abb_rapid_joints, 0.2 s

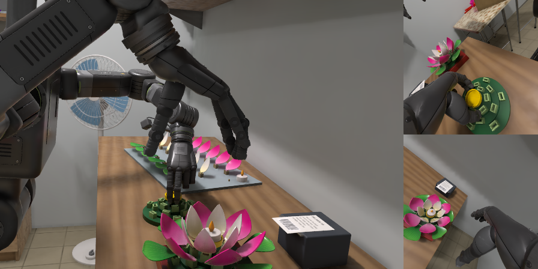R joints 129 99 -82 117 -87 94 -162, 329 -462 302, 0 0 -100, 100 0 0, 96, tips 15 -12 123, 21 106 124, 4 106 125, -13 107 122, -28 104 102. L joints 95 28 -102 104 108 -47 -35, 392 -19 62, 0 1 -100, 19 98 1, 55, tips 15 -11 124, 23 -82 126, 6 -82 125, -10 -40 66, -21 -39 60. Torso joints 243. Base. Camera 209 -941 425, 26 94 -21, 97 -25 6
T_ROB_R: MoveAbsJ [128.8,99.4,-81.8,117.2,-87.2,94.4,-162.0], vmax, fine, tool0;
T_ROB_R: g_MoveTo 96.0;
T_ROB_R: Set_thumb [15.0,-12.0,123.1];
T_ROB_R: Set_index [21.1,105.6,124.2];
T_ROB_R: Set_middle [3.9,106.3,125.3];
T_ROB_R: Set_ring [-12.5,106.7,121.6];
T_ROB_R: Set_little [-28.1,104.4,102.2];
T_ROB_L: MoveAbsJ [95.3,28.4,-101.6,103.5,108.3,-47.1,-35.5], vmax, fine, tool0;
T_ROB_L: g_MoveTo 55.5;
T_ROB_L: Set_thumb [14.8,-11.3,124.3];
T_ROB_L: Set_index [23.5,-81.7,125.7];
T_ROB_L: Set_middle [6.1,-81.9,125.4];
T_ROB_L: Set_ring [-9.7,-40.2,66.1];
T_ROB_L: Set_little [-21.0,-38.8,59.8];
Set_torso [243.2];
Set_base [0.0,0.0,0.0];

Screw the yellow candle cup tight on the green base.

T_ROB_R: MoveAbsJ [128.7,99.4,-82.0,117.3,-87.3,94.3,-162.1], vmax, fine, tool0;
T_ROB_L: MoveAbsJ [100.9,29.6,-109.0,110.5,94.2,-36.2,-8.2], vmax, fine, tool0;
T_ROB_L: g_MoveTo 56.0;
T_ROB_L: Set_thumb [14.7,-11.5,124.3];
T_ROB_L: Set_index [23.5,-81.8,125.7];
T_ROB_L: Set_middle [6.1,-82.4,125.4];
T_ROB_L: Set_ring [-9.8,-40.4,65.9];
T_ROB_L: Set_little [-21.0,-39.3,59.5];
